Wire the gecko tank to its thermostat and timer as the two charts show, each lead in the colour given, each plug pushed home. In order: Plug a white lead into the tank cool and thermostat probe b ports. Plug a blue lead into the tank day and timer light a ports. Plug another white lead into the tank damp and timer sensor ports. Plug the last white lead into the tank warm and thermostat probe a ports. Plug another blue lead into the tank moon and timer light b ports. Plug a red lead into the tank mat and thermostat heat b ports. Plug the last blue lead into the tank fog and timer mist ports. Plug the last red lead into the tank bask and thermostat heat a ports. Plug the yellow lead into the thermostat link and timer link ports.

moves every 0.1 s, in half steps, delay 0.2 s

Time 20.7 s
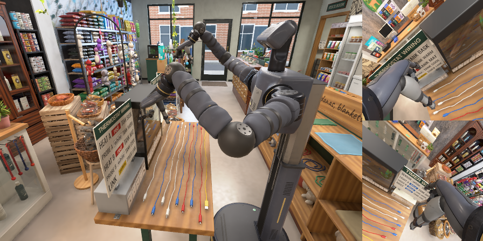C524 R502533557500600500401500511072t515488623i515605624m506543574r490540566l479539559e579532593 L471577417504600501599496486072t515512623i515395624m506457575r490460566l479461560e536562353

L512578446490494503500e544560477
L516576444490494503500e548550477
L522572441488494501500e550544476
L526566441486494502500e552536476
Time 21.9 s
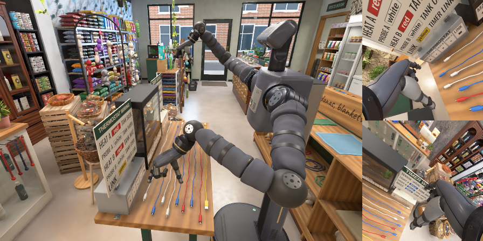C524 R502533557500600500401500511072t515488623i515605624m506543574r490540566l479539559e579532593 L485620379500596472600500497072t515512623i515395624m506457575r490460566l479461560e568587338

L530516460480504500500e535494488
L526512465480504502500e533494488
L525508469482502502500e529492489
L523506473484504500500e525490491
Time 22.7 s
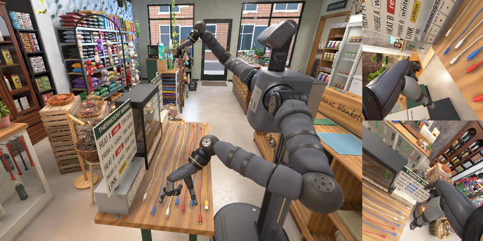C524 R502533557500600500401500511072t515488623i515605624m506543574r490540566l479539559e579532593 L497626361495584446600501492072t515512623i515395624m506457575r490460566l479461560e585584331

L509500489492504499500e508492497
L507500493494502501500e508494497
L506500495494502501500e506496497
L504500498
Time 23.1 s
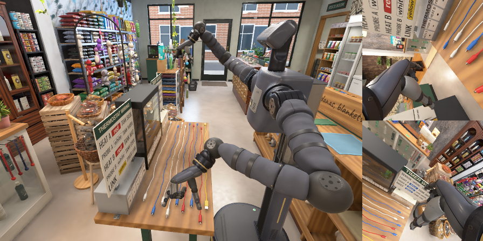C524 R502533557500600500401500511072t515488623i515605624m506543574r490540566l479539559e579532593 L500626359494580441599500489072t515512623i515395624m506457575r490460566l479461560e587582331

hold
hold
hold
hold
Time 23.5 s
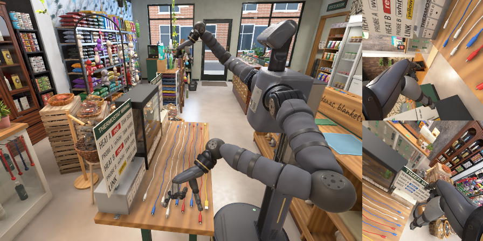C524 R502533557500600500401500511072t515488623i515605624m506543574r490540566l479539559e579532593 L500626358493579439599500488072t515512623i515395624m506457575r490460566l479461560e588582330

R498502496498500500500
R495506489494500501500
R492510481488498501500
R489512471482498502500
R488516463478498500500
R485518457474498501500
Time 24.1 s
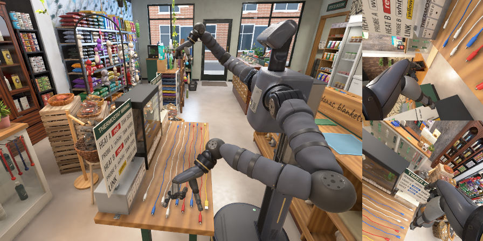C524 R500535553499600491401500511072t515488623i515605624m506543574r490540566l479539559e578533593 L500626358493579439599500488072t515512623i515395624m506457575r490460566l479461560e588582330

R484518449468498502500e490528503
R486518443460498501500e488532503
R487518439456500499500e490532503
R491514435451502495500e492532503
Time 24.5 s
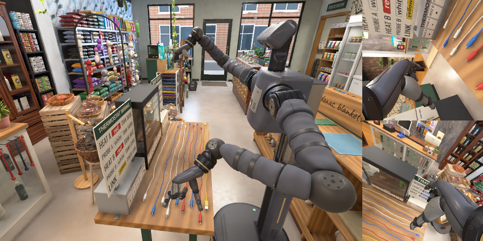C524 R497539542499596472400502509072t515488623i515605624m506543574r490540566l479539559e577536593 L500626358493579439599500488072t515512623i515395624m506457575r490460566l479461560e588582330

R492508432445502492500e492538503 L502500500
R494504432439504491500e492546503
R497498434434506485500e494546503
R497490440429506480500e496548502
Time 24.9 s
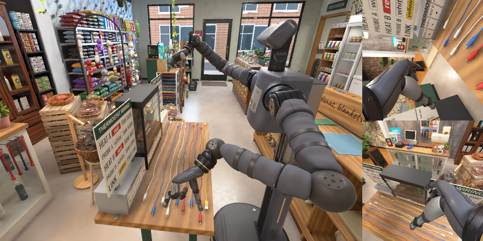C524 R495540524503574432401511508072t515488623i515605624m506543574r490540566l479539559e574547594 L501626358493579439599500488072t515512623i515395624m506457575r490460566l479461560e588581330

R498484448427508476500e505548506
R500478460422510473500e508552503
R497470474418512467500e506556501
R495470489415512461500e510554501
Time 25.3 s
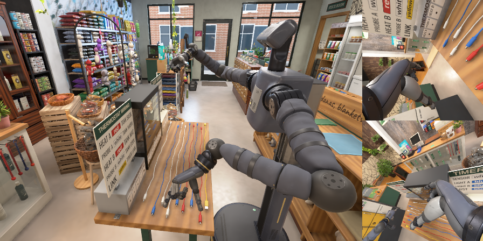C524 R494536512506533406404529504072t515488623i515605624m506543574r490540566l479539559e574554594 L501626358493579439599500488072t515512623i515395624m506457575r490460566l479461560e588581330

R489470505415512457500e514554500
R485472524412512456500e522552502
R478480541410512452500e524556499
R474488557410510448500e526554499
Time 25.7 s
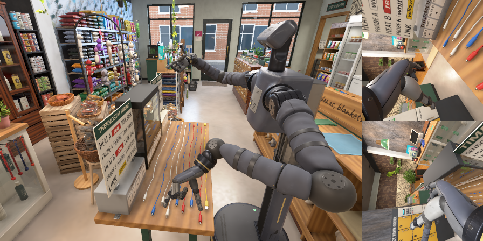C524 R492526512494460408419556481072t515488623i515605624m506543574r490540566l479539559e578569595 L500626358493579439599500488072t515512623i515395624m506457575r490460566l479461560e588581330

R472502572407510446500e530550499
R469518584407512446500e538550500
R470536594407514446500
R473552602408514448500
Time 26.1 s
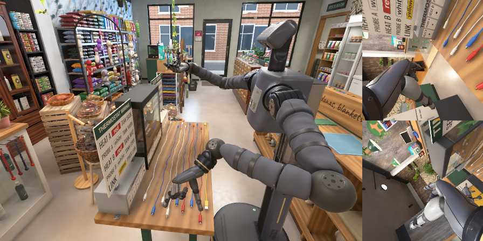C524 R485524527466422448438560449072t515488623i515605624m506543574r490540566l479539559e582577595 L500626358493579439599500488072t515512623i515395624m506457575r490460566l479461560e588581330

R477568603408516450500
R485584602410518452500
R495598599412518454500e548530497
R505608594412520456500e548524497
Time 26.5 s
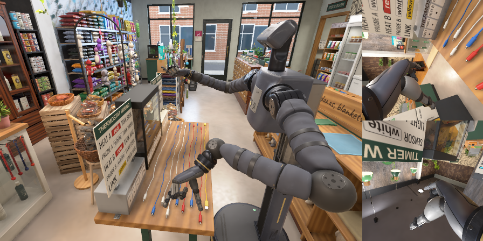C524 R478540555429432518451531418072t515488623i515605624m506543574r490540566l479539559e595588594 L501626358493579439599500488072t515512623i515395624m506457575r490460566l479461560e588581330

R516614587417524459500e548520497
R525620578421528461500e546516497
R536620570425530462500e546510497
R545618563432532465500e544502499
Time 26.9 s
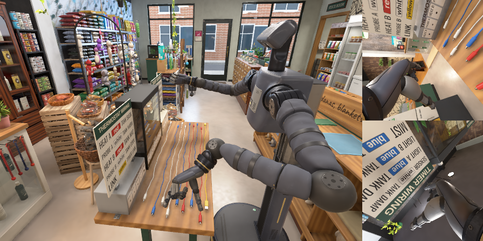C524 R481567576421484560440494420072t515488623i515605624m506543574r490540566l479539559e606592594 L501626358493579439599500488072t515512623i515395624m506457575r490460566l479461560e588581330

R555616558438536467500e543494503
R563610555444540466500e539488506
R568600549450540467500e533478508
R571590540456542471500e531474511
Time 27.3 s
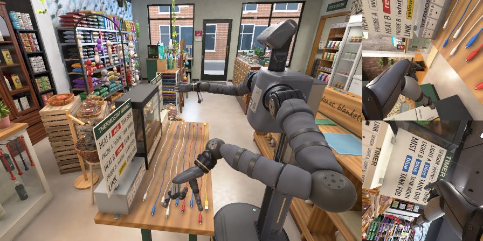C524 R491592589439531573421479442072t515488623i515605624m506543574r490540566l479539559e613592594 L501626358493579439599500488072t515512623i515395624m506457575r490460566l479461560e588581330

R572578534463542474500e523474509
R570566528469540477500e519474508
R565556523476536481500e515476506
R560546517480532482500e511478507
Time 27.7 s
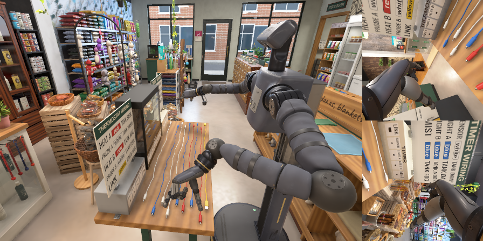C524 R509613597471564571404484476072t515488623i515605624m506543574r490540566l479539559e620587596 L501626358493579439599500488072t515512623i515395624m506457575r490460566l479461560e588581330

R554536514484528484500e507482505
R544526511488524487500e505482506
R535522506491520491500e503482506
R529516505495516492500e500488504
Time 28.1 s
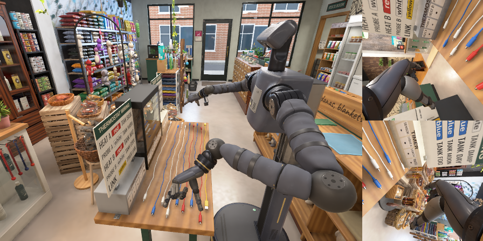C524 R523623601496576565400495501072t515488623i515605624m506543574r490540566l479539559e624582597 L501626358493579439599500488072t515512623i515395624m506457575r490460566l479461560e588582330

R519508504497510494500e500494502
R510504501498504496500e502494502
Re498498500
hold
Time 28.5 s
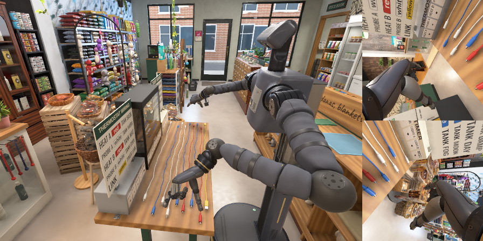C524 R528626601506579561401500511072t515488623i515605624m506543574r490540566l479539559e624580597 L501626358493579439599500488072t515512623i515395624m506457575r490460566l479461560e588581330

hold
hold
R485504494 L490504515500500498500
R468510485500502498500 L478510535
R452516481500502496500e446560484 L464516552500500496500
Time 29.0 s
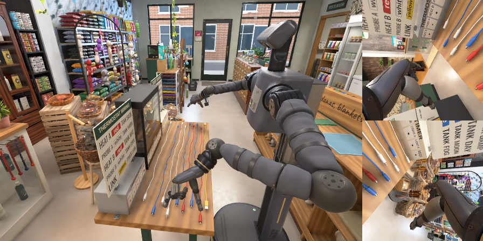C524 R529626601507579561401500511072t515488623i515605624m506543574r490540566l479539559e624580598 L501626358493579439599500488072t515512623i515395624m506457575r490460566l479461560e588581330

R439520475499500494500e440598465 L455520563499500494500
R430526468499498494500 L450522576499500494500
R426526464499500494500 L447526582499500494500
R424528464499500494500 L445530585500500496500
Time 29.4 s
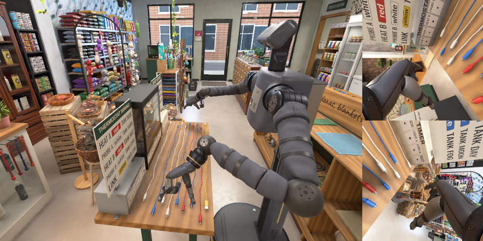C524 R519629597510579561401503512072t515488623i515605624m506543574r490540566l479539559e613591594 L494629368496579439599497489072t515512623i515395624m506457575r490460566l479461560e578598340

R424532464500498496500 L445532583500500496500
R426538466500498496500 L445536581499500494500
R430540470500500496500 L448540578499500494500
R443542476500500496500 L457542565500502496500
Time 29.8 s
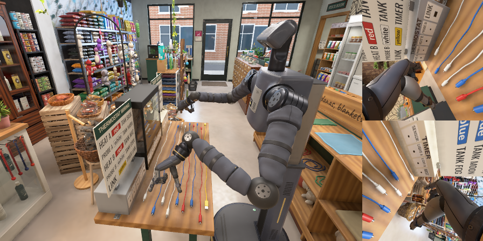C524 R500637588514578560401509512072t515488623i515605624m506543574r490540566l479539559e590607581 L480637389500579438599492489072t515512623i515395624m506457575r490460566l479461560e558612363

R458542485 L467542546500502498500
R479532492500500500500 L481534524
R494520499 L493524509
R500512502 L498512502
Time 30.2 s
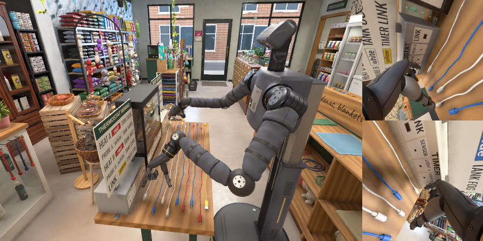C524 R489646584517578560401512512072t515488623i515605624m506543574r490540566l479539559e581611574 L471646402503578437599488489072t515512623i515395624m506457575r490460566l479461560e552616375

R500506500 L500506500
hold
hold
hold
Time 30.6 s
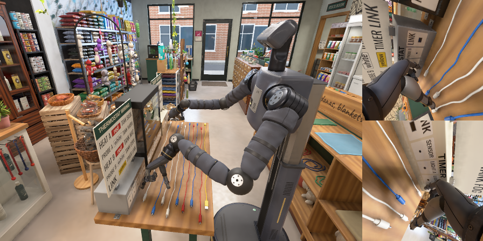C524 R488649584516578560401512512072t515488623i515605624m506543574r490540566l479539559e581611573 L470648403502578438599489489072t515512623i515395624m506457575r490460566l479461560e552616376

hold
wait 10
R500502500 L500502500
R502510500 L502512500500500498500
R502522498500498498500 L504524500
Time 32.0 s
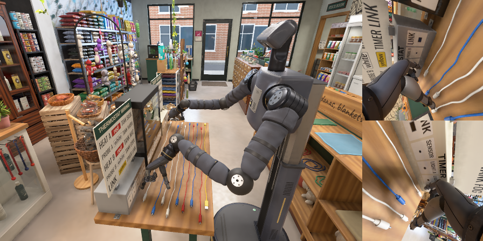C524 R488649584516578560401512512072t515488623i515605624m506543574r490540566l479539559e581611574 L470648402502578438599489489072t515512623i515395624m506457575r490460566l479461560e552616375

R502528498 L504528500
R502526500 L502526500502500500500
R500518500 L500518500
R500512500 L500510500
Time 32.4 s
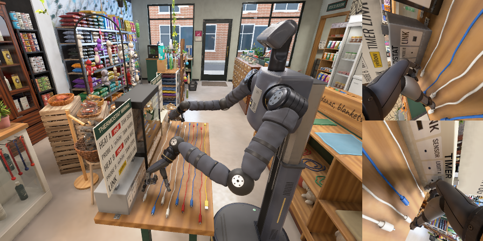C524 R489653584517578560401512511072t515488623i515605624m506543574r490540566l479539559e582612573 L471654402503578438599488489072t515512623i515395624m506457575r490460566l479461560e553617376

R506504499 L504504502
R514500498 L510502499
R522500498 L516500498
R526500497 L520500498
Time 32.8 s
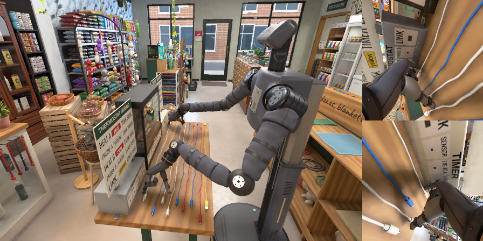C524 R489656584517578560401512511072t515488623i515605624m506543574r490540566l479539559e583613573 L472656402503579438599488489072t515512623i515394623m506457575r490460566l479461560e554618376

R530500497 L522500496
R530498497 L522500496
R526500497 L520500498i501501500
R520498498 L514498498
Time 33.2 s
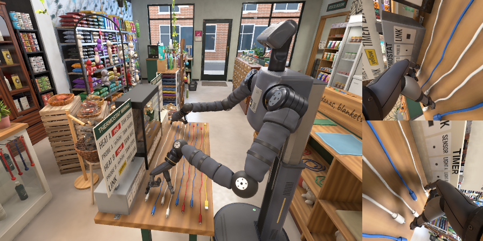C524 R494656583516578560401512511072t515488623i515606624m506543574r490540566l479539559e587613574 L475656402502579438599488489072t515512623i515394623m506457575r490460566l479461560e557619374

R508490499 L506492499
R498482500 L498484500
R494476503 L492474501
R494472501 L492470501e484488498
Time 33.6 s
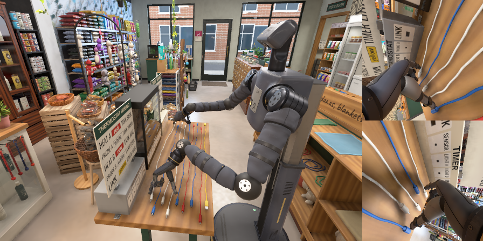C524 R499655582516578560401512511072t515488623i515606624m506543574r490540566l479539559e591613576 L478655402503579438599488489071t515512623i516395623m506457575r490460566l479461560e558619372

R496480500 L496480500
hold
hold
hold
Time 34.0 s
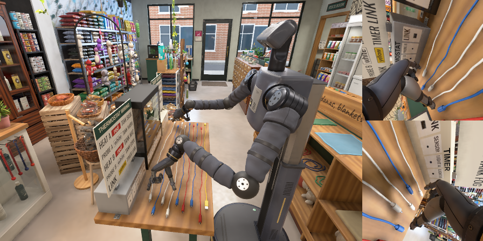C524 R497650583516578560401512511072t515488623i515606624m506543574r490540566l479539559e589611577 L477650402503579438599488489071t515512623i516395623m506457575r490460566l479461560e556617372

Rt500501500i500496501 Lt500498500i499503501
R498500502t500510501i500484501 L498500498t500490501i499516500
R496502504500500502500t500511501i500483498 L496502496500498502500t500488501i500518496
R494502505t500514500i500486494 L494502497t500487499i500516492
R494502505500502504500t500512495i501487483 L492502497500498502500t500488494i501513484
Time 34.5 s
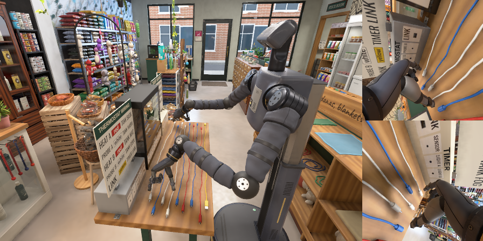C524 R497650583516578560401512511061t515493624i515595625m506543574r490540566l479539559e589611577 L477650401503579438599488489060t515506624i515405625m506457575r490460566l479461560e556617372

R492502505t500513487i501489485 L492502497t500487486i501511487
R493504507500500502500t500512484i501490490 L492502497500498504500t500488484i501510492
R493504507500500502500t501510487i501490497 L491502495t501489488i501510498
R492502505500502504500t501512493i501488500 L491504495500498502500t501488494i501512500
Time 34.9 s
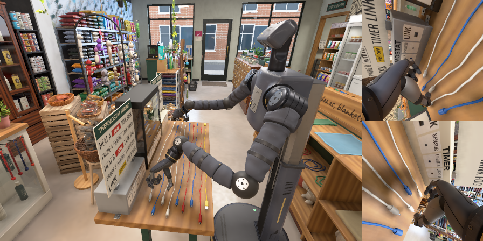C524 R496650585515578560401510512032t516512613i516576608m506543574r490540566l479539559e589612576 L475650400502579438599490491031t516487612i516425608m506457575r490460566l479461560e555617373

R492502505t501510497i501490500 L491504495500498504500t502490498i501505500
R493504507500502504500t501512499i500495500 L492502497t501489499i500505500
R493504507i500497500 L494504497498498502500t501493500i500503500
R494502505500500502500 L492502497498498504500t500495500
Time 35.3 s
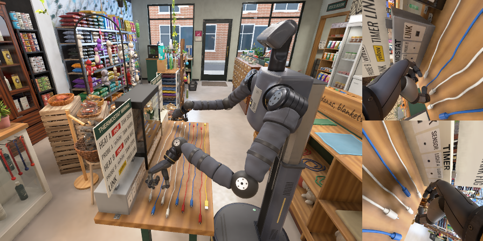C524 R494651586514578560401507513014t517525606i517564608m506543574r490540566l479539559e588612576 L473651399501579439599492492014t517475606i517434608m506457574r490460566l479461560e555617373

R492502505502500504500t500496500i501497499 L492502497t500503500i501503499
R492504505t501503498i502491496m500500498r500500498l500500499 L493502495500498502500t500496497i502510495m500500497r500499498l500499498
R492504505500502502500t500501500i500499500m500501500r499500500l500499500 L493504495500498502500t500499500i500501500m500499500r500499500l500499500
R492502505500502504500t501507498i501495498m500500499r500500499l500500499 L491504495500498504500t501493498i501505498m500500499r500499499l500500499
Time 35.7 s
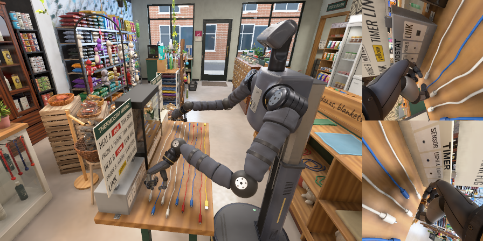C524 R492652587513578561401505514009t517528606i518561607m506543574r490540566l479539559e588612575 L471652399501579438600494494009t517472606i518439607m506457574r490460566l479461559e555617373

R492502505t500500501i499505502m500500501r500500501l500500501 L492502497500498504500t500500501i499495502m500500502r500500501l500500501
R495504507500500502500m500500501 L492502497t500501501
R495502507500502504500 L491504495500498502500
R495502507 L491504495498498504500
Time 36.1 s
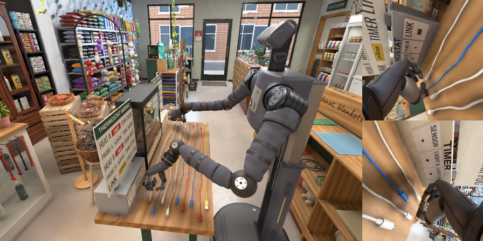C524 R491653588512578561401503515006t518532606i518561607m506543574r490540566l478539559e587613575 L469652398500579438600496495005t518468606i518439607m506457574r490460566l478461559e555617374

R492504505500500502500 L494504497
R492502505500500502500 L494502497500498502500
R496502504 L494502497500498502500
R498502502500500502500
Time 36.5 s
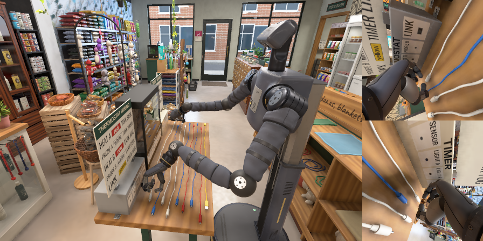C524 R489653590511578561401501516007t518531606i518563608m506544574r490540566l478539560e586613574 L467653397499578438600498496007t517469606i518437607m506457574r490460566l478461560e554617374

R498500500 L500500498
L500500498
hold
hold
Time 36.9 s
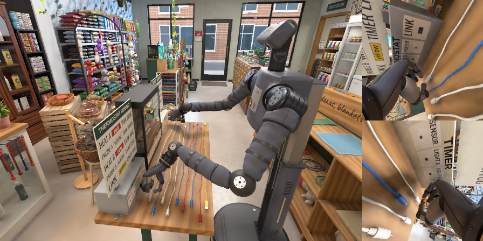C524 R489653590510578561401500516007t518531606i518563608m506544574r490540566l478539560e586613574 L467653396499578438600499497007t517469606i518437607m506457574r490460566l478461560e554617375

hold
R498508500 L498506502500498502500
R494516501502496500500 L496514502
R494520501502494500500e500498502 L494520503
R494520501500494502500 L494520503500498502500
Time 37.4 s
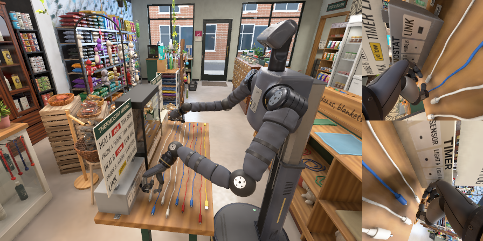C524 R488654590510578561401500515007t518531606i518563608m506544574r490540566l478539560e586613574 L466654396499578438600500497007t517469606i518437607m506457574r490460566l478461560e554617375

R496518500 L496518502
R498518500500498500500 L498516502
R500512500 L500512500
R500508500 L500510498
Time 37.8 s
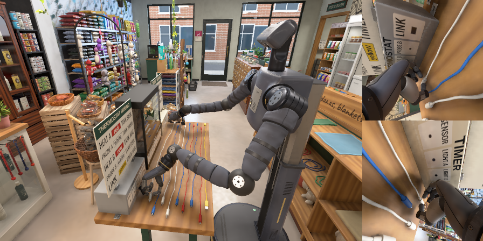C524 R487658590507578562401500512007t518531606i518563608m506544574r490540566l478539560e586613574 L465658397499579438600500499007t517469606i518437607m506457574r490460566l478461560e554618377

R500506500
hold
Li500500501
Li500499501
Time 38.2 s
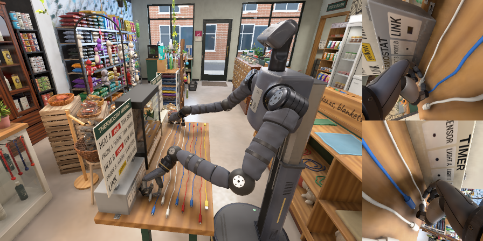C524 R487660590507578562401499511007t517531606i518563608m506544574r490540566l478539560e586614573 L465660397498579438600501498007t517469606i518437607m506457574r490460566l478461560e554619377

Rt500504500i500496500 Lt501496501i500503501
R498506498t500505500i500495500 Li500504501
hold
R498506498i501495500 Lt501497500i501505500
R500504498 L502504500t500498500i500505500
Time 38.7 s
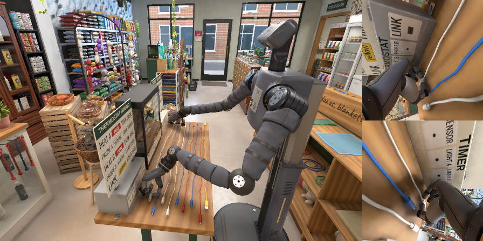C524 R486660590506578562401499511003t517534606i518560608m506544574r490540566l478539560e586614573 L465660397498579438600501498003t517466607i518439608m506457574r490460566l478461560e554619377

R502498496t501500499i501497499 L502498500t500501500i500503500
R501488494t502508494i502491494m500500497r500500497l501500498 L500488504t501496496i501506496m500500498r500500499l501500499
R498470486t502516490i503485490 L502470514t502488492i503512492m500500497r500500497l501500497
R497458474500498500500t501511494i501490494m500500497r500500497l501501497 L503458524498502500500i502510493m500500497
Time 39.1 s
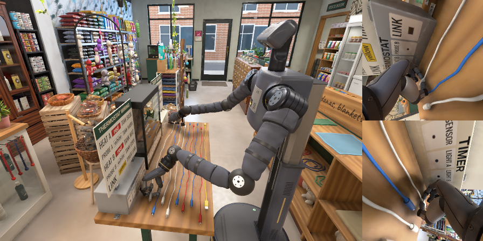C524 R486660590507578562401500511001t517534606i519558608m506544574r490540566l478539560e585614573 L465659397499579438600501498001t517466607i518442609m506457574r490460566l478461560e554619377

R500464450500490500500t501509496i501492496m500500497r500500497l501500497 L507462529498512500500t501491496i501509496m500500497r500500497
R502474427500482500500m500500497r500500497 L511472527500524500500m500500497r500500497l501500498
R504482411500476500500m500500497r500500497l500500498 L516482518500532500500m500500497l501500498
R505486403502470500500m500500497r500500497l500500498 L517488512500534500500i501509495m500500497r500500497l500500498e519486454
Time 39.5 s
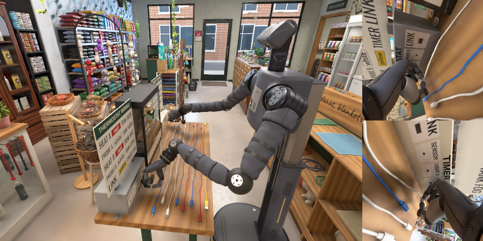C524 R486652581504578562400500506001t518535606i518557607m506544570r490540562l479540556e585613573 L466651403494578438600501492000t518465606i519442608m506457571r490460563l479461557e553618378

R505492399502466500500 L519494508500536500500m500500497r500500497l500500498
R505494401500464500500m500500497r500501497l500501498e500504496 L519494506500538500500t501489494i501511493m500500497l500500498
R507494401500464500500e498504496 L519494508500538500500t502486493i503512492m500500497r500499497l500499498
R507494403500466500500t501510495i502490495m500500497l500501498e495506491 L517494506498536500500t501488494i502511494m500500497l500499498
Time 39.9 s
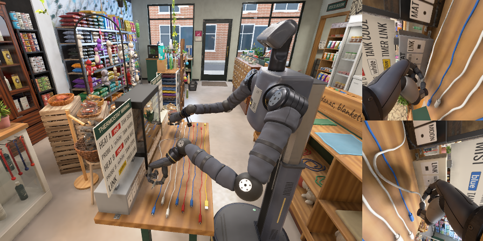C524 R486649557486577562402500479000t518535606i518557607m506544566r491540559l479540553e586615571 L470649406475578442592501462001t518465606i518443608m506457566r490460559l479460554e559615366

R505496401500466500500i502491496m500501498r499501499e490506487 L517496504498536500500t501491495i502509495m500499498
R505496401500464500500t501509496m500501498r499501499l500501499 L519496504500536500500r499499499l500499499
R505494401500464500500l500501499 L517494504500536500500m500499499l500499499
R503494401500464500500r500501499 L513494505500538500500t501488494i502511493m500499499r499499499
